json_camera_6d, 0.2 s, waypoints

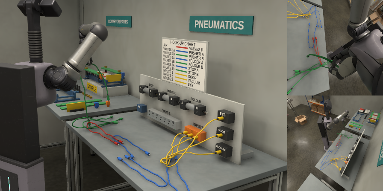R -300 -173 1883, 26 87 43, -22 48 -85, 0, tips 14 31 91, 16 44 93, 5 38 53, -8 36 47. Base. Camera 1488, 1 -97 -23
{"arm": {"position": [-0.300, -0.173, 1.883], "rotation": [0.941, -0.123, -0.317, -0.222, 0.482, -0.848], "gripper": 0.000, "thumb": [0.014, 0.031, 0.091], "index": [0.016, 0.044, 0.093], "middle": [0.005, 0.038, 0.053], "ring": [-0.008, 0.036, 0.047]}, "base": [0.000, 0.000, 0.000]}

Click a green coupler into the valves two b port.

{"arm": {"position": [-0.270, -0.199, 1.869], "rotation": [0.944, -0.126, -0.306, -0.205, 0.503, -0.840], "gripper": 0.000, "thumb": [0.019, 0.055, 0.073], "index": [0.022, 0.021, 0.071], "middle": [0.005, 0.038, 0.053], "ring": [-0.008, 0.037, 0.047]}, "base": [0.000, 0.000, 0.000]}
